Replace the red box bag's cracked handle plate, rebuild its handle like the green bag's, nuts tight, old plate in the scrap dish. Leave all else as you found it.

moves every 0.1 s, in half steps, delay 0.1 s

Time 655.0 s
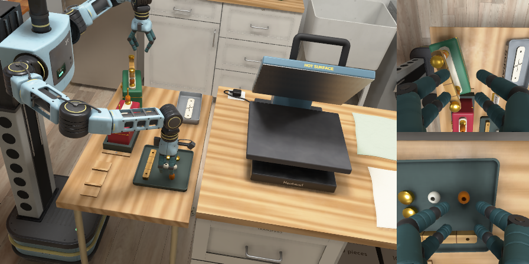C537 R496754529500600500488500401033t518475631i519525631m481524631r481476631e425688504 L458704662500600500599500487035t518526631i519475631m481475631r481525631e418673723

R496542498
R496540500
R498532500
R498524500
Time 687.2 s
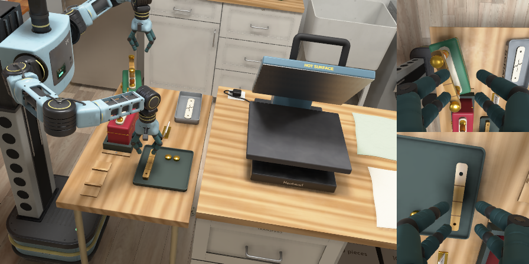C537 R476746543500600500400500497034t518475631i519525631m481525631r481476631e417681495 L458704662500600500599500487035t518526631i519475631m481475631r481525631e418673723

R509526489500520500500
hold
R500504498
hold
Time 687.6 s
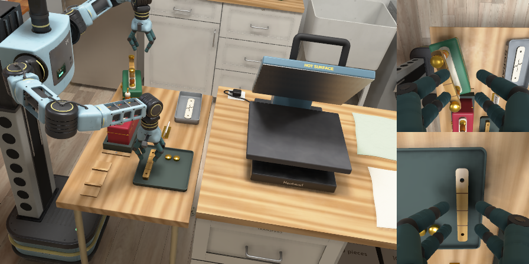C537 R478751541500600500401499511034t518475631i519525631m481525631r481476631e417683496 L458704662500600500599500487035t518526631i519475631m481475631r481525631e418673723

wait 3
R498506502
R499514506
R501530512
R500544516
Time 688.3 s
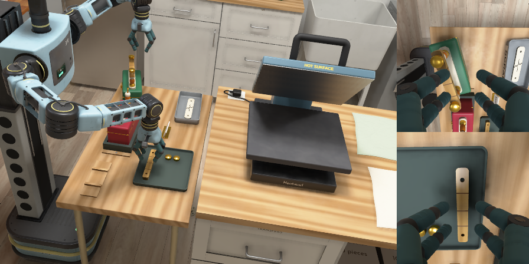C537 R478753541500600500401500511034t518475631i519525631m481525631r481476631e418684496 L458704662500600500599500487035t518526631i519475631m481475631r481525631e418673723

R500550516
R499548512500500498500
R497540506
R498528502
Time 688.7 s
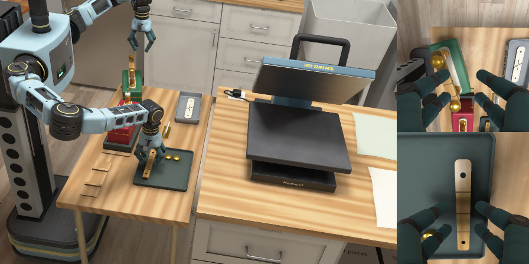C537 R479761544500600500401499511034t518475631i519525631m481525631r481476631e420687498 L459704662500600500599500487035t518526631i519475631m481475631r481525631e418673723

R498516500
hold
hold
Rt500506500i500494500m500493500r500506500
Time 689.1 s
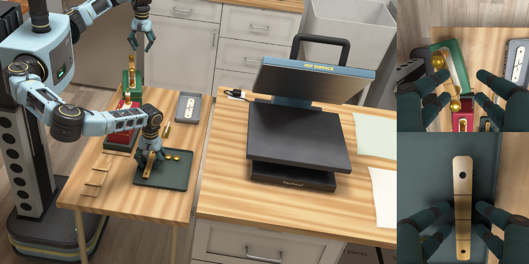C537 R479764544500600500401500511034t518475631i519525631m481525631r481476631e420689499 L458704662500600500599500487035t518526631i519475631m481475631r481525631e418673723

Rt500503500i500497499m500497499r500502499
Rt500505499i500491498m500491498r500509498
Rt500505500i500495500m500495500r500505500
hold
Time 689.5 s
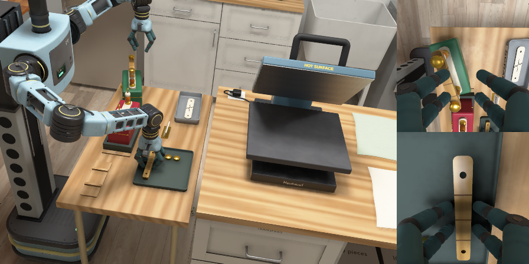C537 R479764544500600500401500511027t518478631i519521631m481521631r481479631e420689499 L458704662500600500599500487035t518526631i519475631m481475631r481525631e418673723

Rt500504501i500497501m500502501r500498501
Rt500501499i500497499m500497499r500503499
Rt500505498i500489496m500488496r500511496
Rt500510495i500482492m500482492r500518493
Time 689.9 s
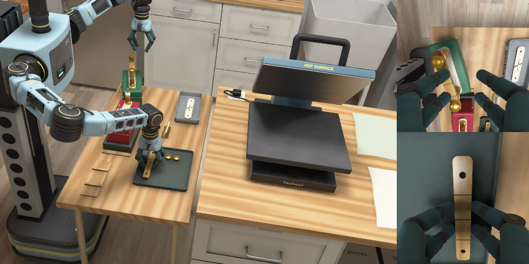C537 R479764544500600500401500511019t518482631i519517631m481518631r481481631e420688499 L458704662500600500599500487035t518526631i519475631m481475631r481525631e418673723

Rt500512496i500481492m500482493r500518493
Rt500511496m500483493
Ri500483493
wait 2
R498490500
R498476500
